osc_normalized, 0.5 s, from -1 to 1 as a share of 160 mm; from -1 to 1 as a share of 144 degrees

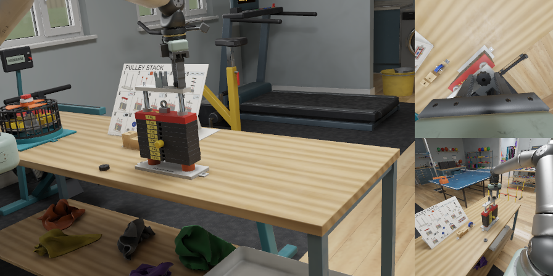R 490 -376 1058, 0 0 -100, -58 -81 0, 46. Base. Camera -536 -1310 1294, 74 61 -28, 61 -78 -9

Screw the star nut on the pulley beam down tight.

[-0.004, 0.001, 0.000, 0.000, 0.000, -0.044, 0.59, 0.000, 0.000, 0.000]
